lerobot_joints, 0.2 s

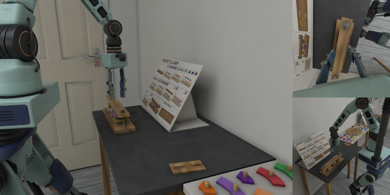R joints -75 27 -37 124 27 37 70, 317 269 140, 0 -1 -100, -77 -64 0, 50. Torso joints 380. Base. Camera 355 -714 386, 9 96 -26, 99 -10 -3
{"j1.pos": -75.2, "j2.pos": 27.5, "j3.pos": -36.8, "j4.pos": 123.7, "j5.pos": 26.6, "j6.pos": 36.8, "j7.pos": 70.0, "grip.pos": 36, "t1.pos": 380.2, "forward.pos": 0.0, "left.pos": 0.0, "turn_left.pos": 0.0}

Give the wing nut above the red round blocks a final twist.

{"j1.pos": -74.4, "j2.pos": 27.9, "j3.pos": -32.2, "j4.pos": 120.5, "j5.pos": 24.0, "j6.pos": 37.9, "j7.pos": 59.3, "grip.pos": 36, "t1.pos": 380.0, "forward.pos": 0.0, "left.pos": 0.0, "turn_left.pos": 0.0}
